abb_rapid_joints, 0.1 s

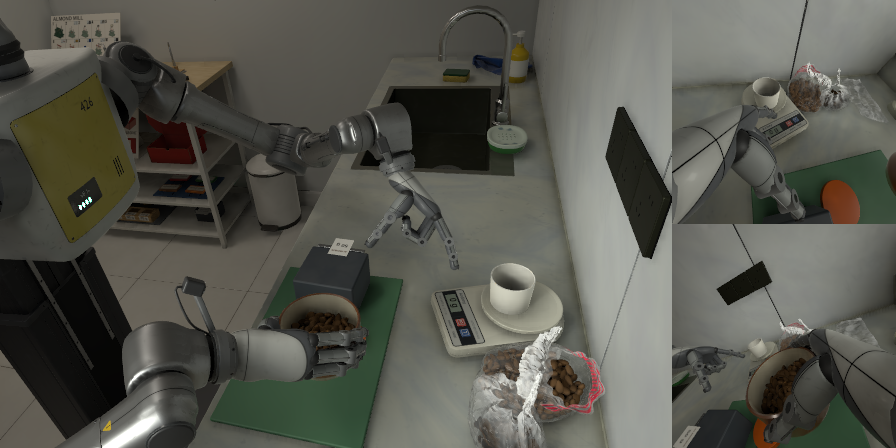R joints 6 47 -7 121 -123 44 -114, 540 -171 156, 21 84 -50, 97 -25 0, 104, tips 9 -8 132, 25 121 129, 7 119 133, -11 118 129. L joints 43 27 -30 104 54 -85 68, 651 40 129, -33 -55 -76, -93 6 36, 85, tips 9 10 133, 27 -142 117, 5 -40 74, -10 -38 68. Torso joints 763. Base. Camera 703 -651 686, -19 80 -57, 98 17 -10
T_ROB_R: MoveAbsJ [5.9,47.4,-7.4,121.2,-122.9,44.3,-114.3], vmax, fine, tool0;
T_ROB_R: g_MoveTo 103.7;
T_ROB_R: Set_thumb [9.1,-8.1,132.1];
T_ROB_R: Set_index [25.0,120.9,128.8];
T_ROB_R: Set_middle [6.6,118.6,132.8];
T_ROB_R: Set_ring [-11.2,118.0,129.3];
T_ROB_L: MoveAbsJ [42.9,27.1,-30.4,103.6,54.4,-85.0,68.1], vmax, fine, tool0;
T_ROB_L: g_MoveTo 85.1;
T_ROB_L: Set_thumb [8.7,10.2,133.0];
T_ROB_L: Set_index [27.4,-142.4,117.0];
T_ROB_L: Set_middle [5.2,-39.8,74.3];
T_ROB_L: Set_ring [-10.3,-37.6,68.3];
Set_torso [763.1];
Set_base [0.0,0.0,0.0];

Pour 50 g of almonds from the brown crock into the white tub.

T_ROB_R: MoveAbsJ [16.0,46.3,-10.2,116.9,-125.8,50.8,-111.8], vmax, fine, tool0;
T_ROB_R: g_MoveTo 97.3;
T_ROB_R: Set_thumb [3.7,19.9,132.1];
T_ROB_R: Set_index [23.6,99.5,135.2];
T_ROB_R: Set_middle [6.6,99.9,134.8];
T_ROB_R: Set_ring [-10.3,105.5,132.2];
T_ROB_L: MoveAbsJ [42.9,27.2,-30.4,103.8,54.4,-85.1,68.1], vmax, fine, tool0;
T_ROB_L: g_MoveTo 85.3;
T_ROB_L: Set_thumb [8.8,9.9,133.1];
T_ROB_L: Set_index [26.8,-143.1,117.3];
T_ROB_L: Set_middle [5.2,-39.4,74.8];
T_ROB_L: Set_ring [-10.3,-37.6,68.2];
